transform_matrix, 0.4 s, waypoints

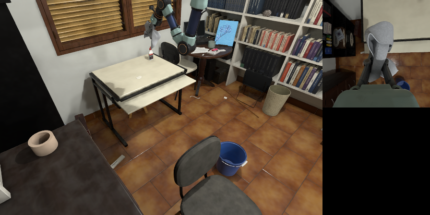R 385 -74 1333, 58 -11 -81, -35 -93 -12, 7. Base. Camera -388 1108 1719, 40 -67 -62, -87 -50 -1
matrix: 0.738 -0.349 0.578 0.385 -0.351 -0.930 -0.114 -0.074 0.577 -0.119 -0.808 1.333; gripper: 0.007
base: 0.000 0.000 0.000

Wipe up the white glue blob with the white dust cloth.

matrix: 0.737 -0.352 0.577 0.385 -0.353 -0.928 -0.115 -0.074 0.576 -0.119 -0.809 1.306; gripper: 0.004
